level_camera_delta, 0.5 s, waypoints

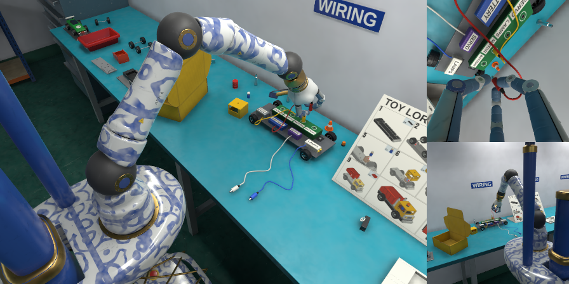R 292 637 832, 45 82 36, 52 -56 64, 15, tips 0 -23 146, 10 1 141, -13 4 145. Base. Camera 790, -4 69 73, 100 5 0

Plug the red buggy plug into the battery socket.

R527555496506498491485i488499493m512499495 B500500500
